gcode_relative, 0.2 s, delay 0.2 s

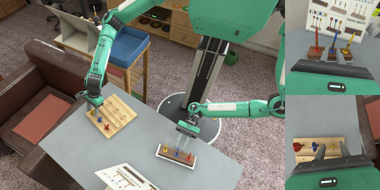R 549 -518 52, 34 -9 -94, -26 -97 0, 48. L 561 -3 63, 96 -9 -26, -10 -100 0, 26. Base. Camera 992 -23 1012, -55 -23 -80, -39 92 0

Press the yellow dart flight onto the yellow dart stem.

T1 G91 G1 X-0.3 Y0.1 Z-3.4
